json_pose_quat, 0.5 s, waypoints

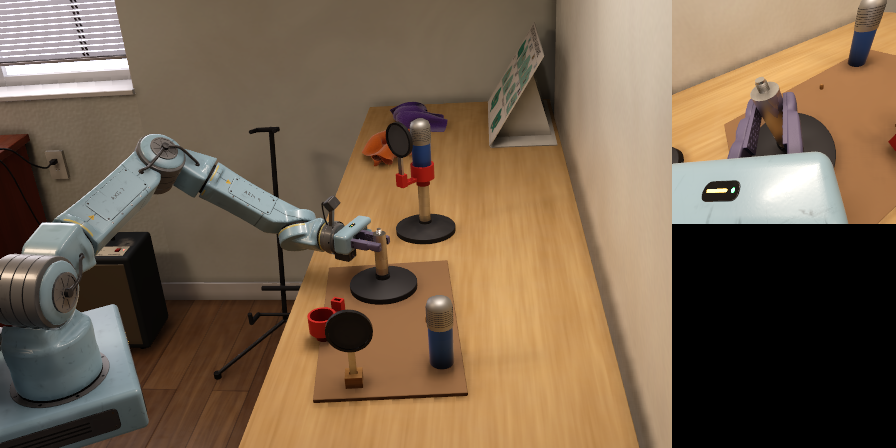R 696 73 111, 60 -80 0, -80 -60 0, 25. Base. Camera 167 -1253 851, 29 85 -43, 93 -36 -10
{"arm": {"position": [0.696, 0.073, 0.111], "rotation": [0.318, 0.633, -0.317, 0.630], "gripper": 0.025}, "base": [0.000, 0.000, 0.000]}

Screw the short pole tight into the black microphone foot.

{"arm": {"position": [0.689, 0.068, 0.111], "rotation": [0.306, 0.653, -0.328, 0.610], "gripper": 0.043}}
